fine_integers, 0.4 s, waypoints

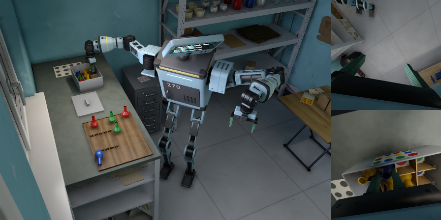R -16 -791 89, 0 0 -100, 65 76 0, 30. L 378 456 262, 0 0 -100, 0 100 0, 110. Base. Camera 1674 485 1376, -72 -27 -64, -38 93 3
-1571,-79110,8867,-10831,-29479,63,2957,37788,45596,26199,-3,-31407,-2,11000,0,0,0

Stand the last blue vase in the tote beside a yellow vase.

-1560,-79123,9197,-10824,-29488,65,3609,37790,45579,26189,-2,-31409,-5,11000,10,-6,4
